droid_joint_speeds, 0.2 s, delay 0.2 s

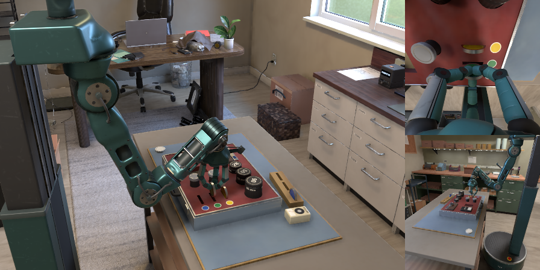R joints -15 11 119 35 -106 140, 402 147 111, -5 -1 -100, -29 -96 3, 3, tips 0 -7 149, 6 4 150, -13 7 150. Torso joints 693. Base. Camera 220 -1000 885, 11 89 -45, 99 -13 -1

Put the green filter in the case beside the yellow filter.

[0.05, 0.16, -0.30, 0.22, -0.21, -0.15, 1.00, 0.000, 0.000, 0.000, 0.000, 0.000, 0.000, 0.000, 0.000, 0.000, 0.000, 0.000, 0.000, 0.00]
